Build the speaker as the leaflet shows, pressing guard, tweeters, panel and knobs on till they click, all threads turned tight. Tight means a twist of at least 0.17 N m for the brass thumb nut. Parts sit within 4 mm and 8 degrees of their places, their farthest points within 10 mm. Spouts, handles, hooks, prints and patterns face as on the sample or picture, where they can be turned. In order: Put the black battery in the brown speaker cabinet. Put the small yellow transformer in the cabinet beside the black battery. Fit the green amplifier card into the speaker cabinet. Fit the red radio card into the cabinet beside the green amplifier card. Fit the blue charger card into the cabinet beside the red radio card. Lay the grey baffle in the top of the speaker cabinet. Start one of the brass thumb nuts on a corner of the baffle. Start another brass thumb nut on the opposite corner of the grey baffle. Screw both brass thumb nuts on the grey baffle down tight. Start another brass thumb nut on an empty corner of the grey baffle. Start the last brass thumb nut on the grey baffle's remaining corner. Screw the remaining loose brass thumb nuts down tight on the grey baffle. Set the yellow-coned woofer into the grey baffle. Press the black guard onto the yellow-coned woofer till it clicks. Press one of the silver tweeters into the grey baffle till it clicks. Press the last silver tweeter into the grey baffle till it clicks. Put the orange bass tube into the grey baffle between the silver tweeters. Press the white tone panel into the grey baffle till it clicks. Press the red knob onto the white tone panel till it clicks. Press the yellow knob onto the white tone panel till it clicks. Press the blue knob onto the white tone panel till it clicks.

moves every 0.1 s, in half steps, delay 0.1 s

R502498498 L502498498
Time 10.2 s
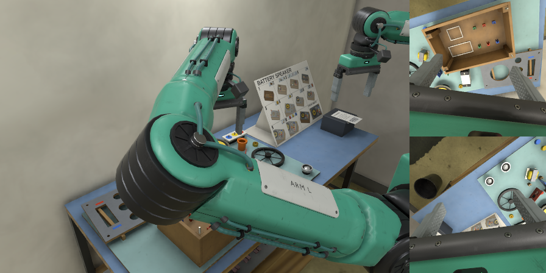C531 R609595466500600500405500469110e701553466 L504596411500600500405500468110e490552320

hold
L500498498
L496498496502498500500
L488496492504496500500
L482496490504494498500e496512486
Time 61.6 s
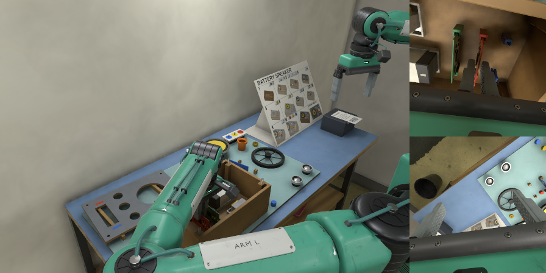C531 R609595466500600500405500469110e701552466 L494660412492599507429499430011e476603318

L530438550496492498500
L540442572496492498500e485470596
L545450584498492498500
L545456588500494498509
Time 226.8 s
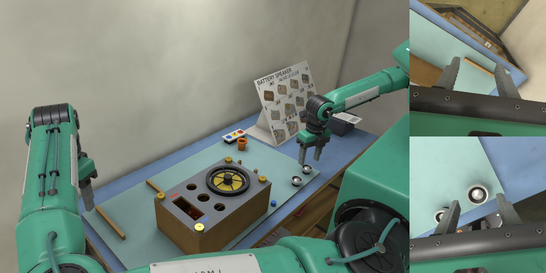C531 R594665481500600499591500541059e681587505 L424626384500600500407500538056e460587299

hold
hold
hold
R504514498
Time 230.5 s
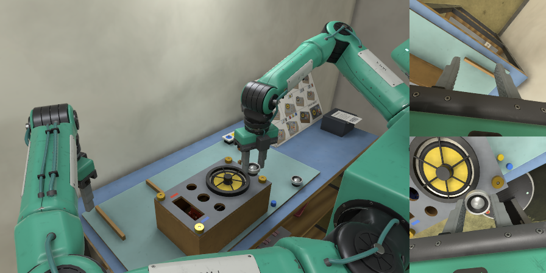C531 R528632422501600500591499541041e591558484 L424627384500600500407500538056e460587299

R426506430
R430522436
R440534444
R462538464
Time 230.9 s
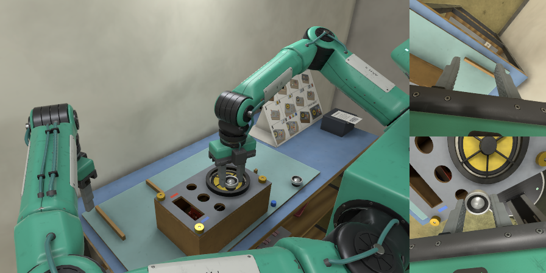C531 R512635407501600500591499541041e575561471 L424626384500600500407500538056e460587299

R484534484
R498520496
R502506500
hold
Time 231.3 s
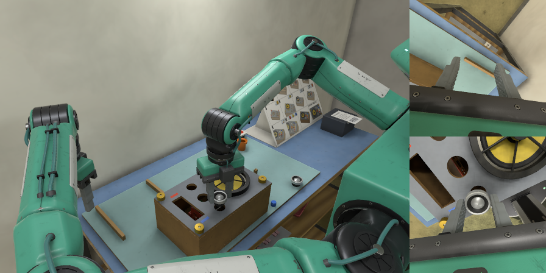C531 R508641404500600500591500541041e572564469 L424626384500600500407500538056e460587299

hold
hold
hold
R506498502
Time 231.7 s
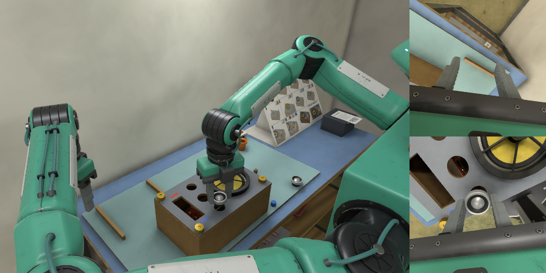C531 R508641404500600500591500541041e572564469 L424626384500600500407500538056e460587299

R508498502
R506498502
hold
hold
R502508500
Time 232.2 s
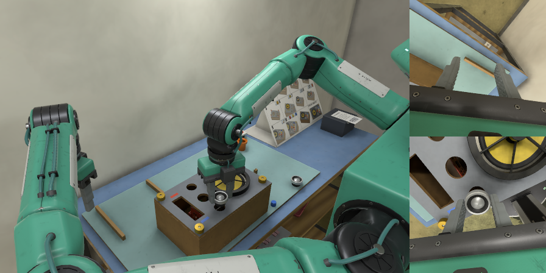C531 R509641404500600500591500541041e572564469 L424626384500600500407500538056e460587299

R502518500
R502522500
R504520500
R504510500
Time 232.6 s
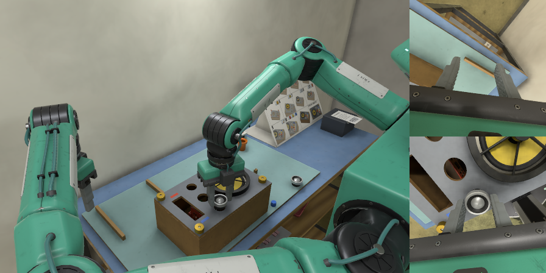C531 R509645404500600500591500541041e571566469 L424626384500600500407500538056e460587299

hold
hold
R502508500
R502520500
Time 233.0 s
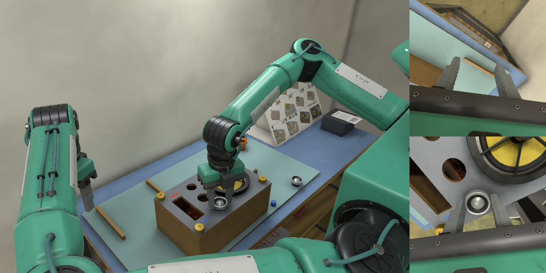C531 R509646404500600500591500541041e571567469 L424626384500600500407500538056e460587299

R502526500
R504528500
R504538502500500500500
R504544502
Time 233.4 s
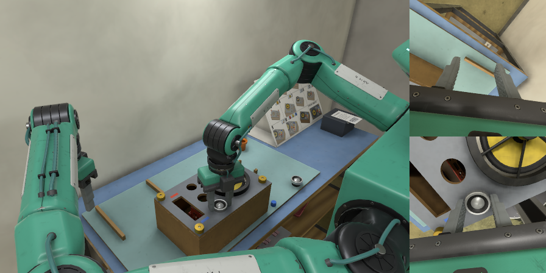C531 R509648404500600500591500541041e570568469 L424626384499600500407499538056e460587299

R504536502
R504522502
R504508502
R504498502
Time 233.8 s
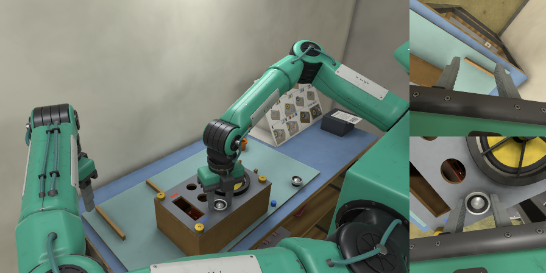C531 R509648404500600500591500541041e571568469 L424627384500600500407500538056e460587300

R504494502
hold
hold
hold
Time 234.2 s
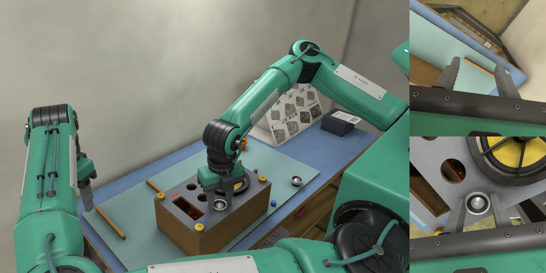C531 R509648404500600500591500541041e571567469 L424627384500600500407500538056e460587299

R504494502500500500510
R504494502500500500508
R504494500
R502482498
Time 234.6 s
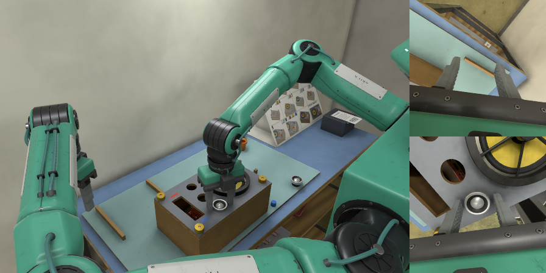C531 R509647404500600500591500541051e571567469 L424626384500600500407500538056e460587299

R504466500
R518460512
R536464526
R558472548
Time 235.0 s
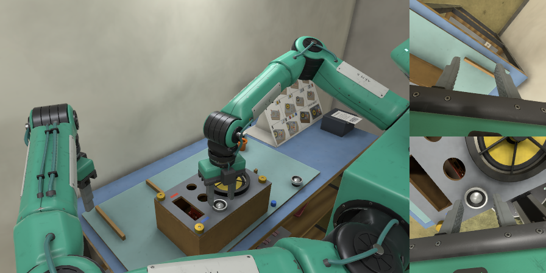C531 R511641406500600500591500541049e575563472 L424627384500600500407500538056e460587299

R578478565500500500510
R588486573
R588492571
R588498573e590494561
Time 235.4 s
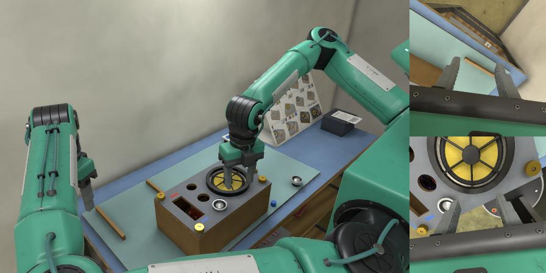C531 R527637419500600499591501541059e592560486 L424626384500600500407500538056e460587299

R588502573
R588506571
R590510573
R590516573
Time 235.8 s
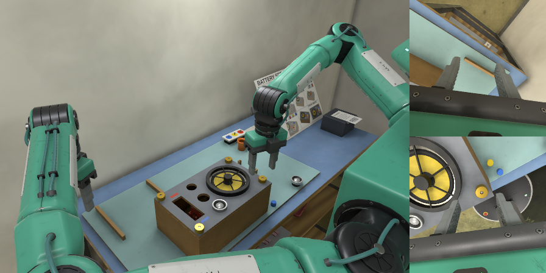C531 R545638434500600499591501541059e614561498 L424626384500600500407500538056e460587299

R588520571
R586526569e606528535
R582532569e606532529
R580544565e604542525
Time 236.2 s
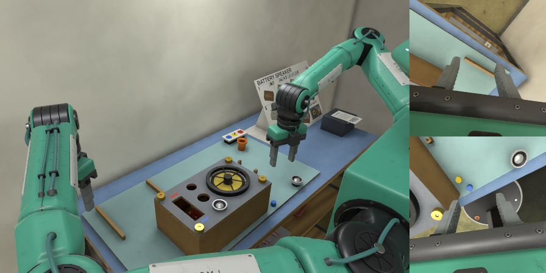C531 R563643449500600499591501541059e638567506 L424626384500600500407500538056e460587299

R576556561e596550519
R564572552e580554517
R550578540e554552512
R530568522e522538508
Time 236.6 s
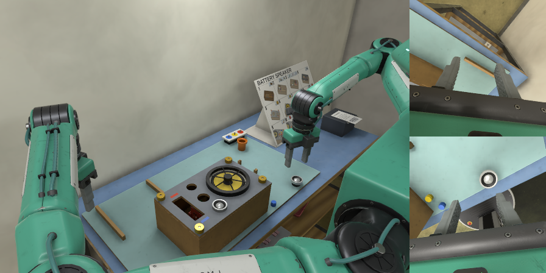C531 R577656461500600499591501541059e655579509 L424626384500600500407500538056e460587299

R514550508
R504526502
R502506500
hold
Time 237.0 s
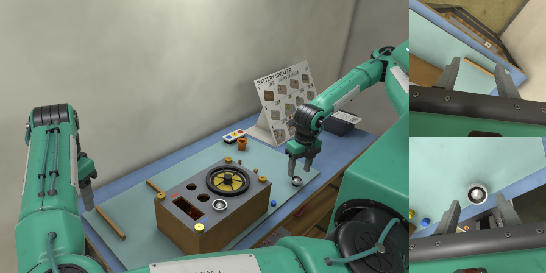C531 R580665463500600499591500541059e656582510 L424627384500600500407500538056e460587299

hold
hold
hold
R500500498
hold
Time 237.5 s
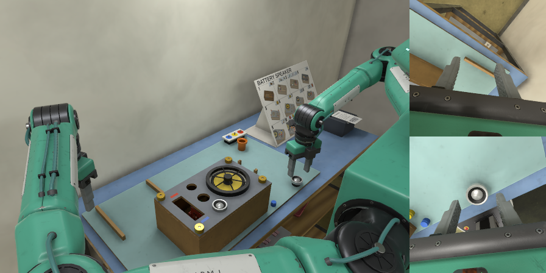C531 R580665463500600500591500541059e656582510 L424626384500600500407500538056e460587299

hold
R500498500
hold
R502500500
R502514498
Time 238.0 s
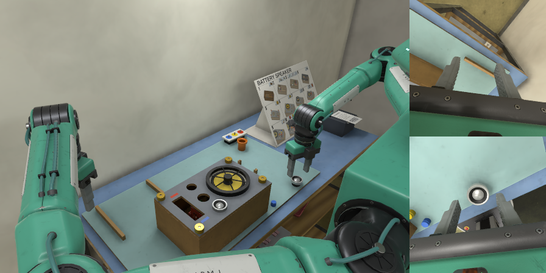C531 R579665463500600500591500541059e655582510 L424626384500600500407500538056e460587299

R502528498
R502534500
R504532500
R504522498
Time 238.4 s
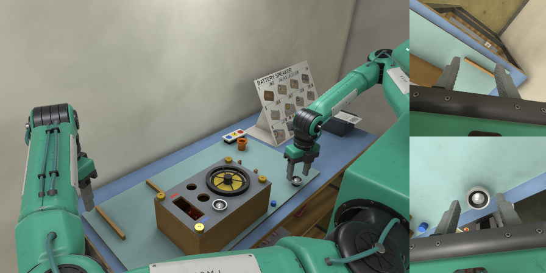C531 R579671463500600500591500541059e653586511 L424626384500600500407500538056e460587299

R502508498
hold
R500498500500500500460
R502500500500500500460
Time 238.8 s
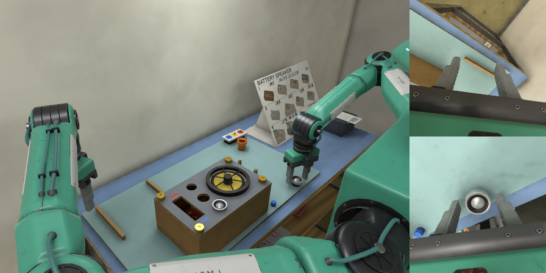C531 R580673463500600499591500541059e653586511 L424626384500600500407500538056e460587299

R502500500500500500460
R502500500500500500490
R502496500500500500490
R502482500500500500490
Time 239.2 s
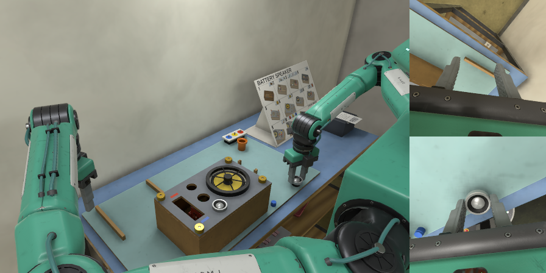C531 R579673463500600499591500541039e653586511 L424626384500600500407500538056e460587299

R500464498
R490438494e496464492
R476418488e482450490
R454412480e456448490
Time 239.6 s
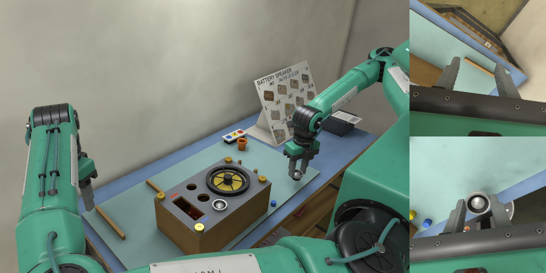C531 R577661462500600500591500541039e652579510 L424626384500600500407500538056e460587299

R438420472e436452490
R428432468e420456485
R422440465e414460481
R418450461
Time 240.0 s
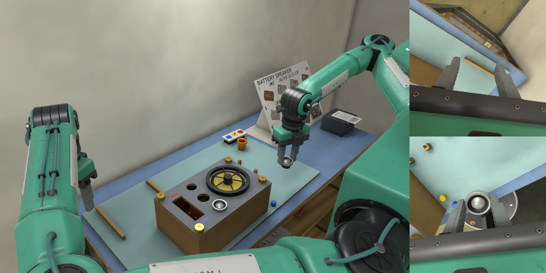C531 R562646456501600500591500541039e637569506 L424627384500600500407500538056e460587299

R414456461
R412462461
R410466459
R408470459
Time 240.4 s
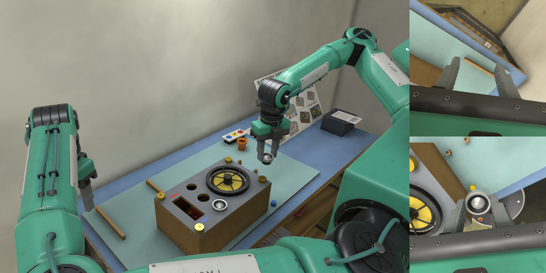C531 R542638448501600500591499541039e617564500 L424627384500600500407500538056e460587299

R408474459e410486457
R408478459
R408482459
R406488459
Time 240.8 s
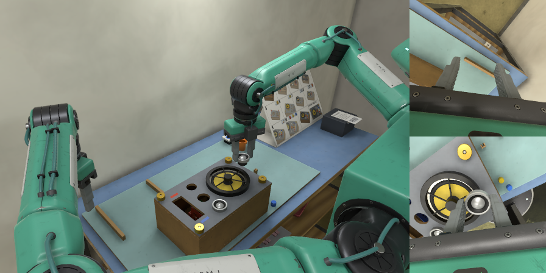C531 R522633439501600500591499541039e598562491 L424626384500600500407500538056e460587299

R406492459
R406498457
R408504459
R412518461
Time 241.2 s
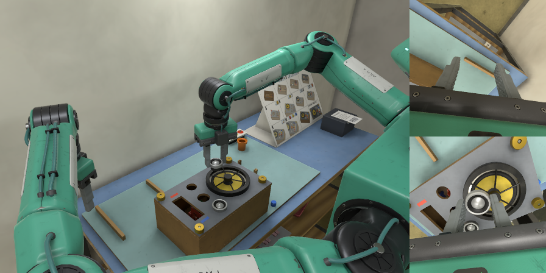C531 R501633430501600499591499541039e580565478 L424627384500600500407500538056e460587299

R420530465
R448534478
R476532490
R496518500
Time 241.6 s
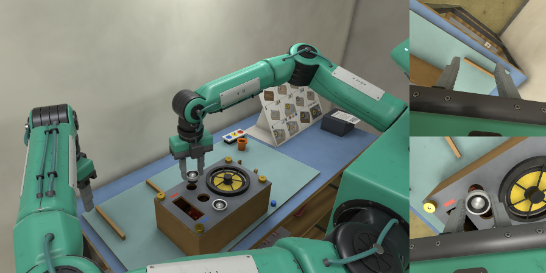C531 R488640424501600500591500541039e569571470 L423627384500600500407500538056e460587299

R502506502
hold
hold
hold
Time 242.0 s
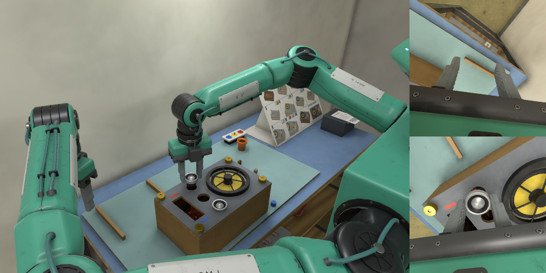C531 R488641425500600499591500541039e569572470 L424626384500600500407500538056e460587299

R504498500
R506498500
hold
hold
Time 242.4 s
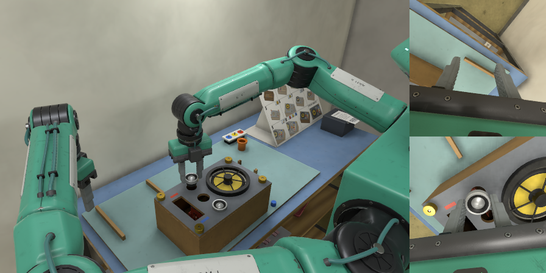C531 R489641425500600500591500541039e569571470 L424626384500600500407500538056e460587299

R504498500
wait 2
R504506500
R502516500
R502522500
R502520498
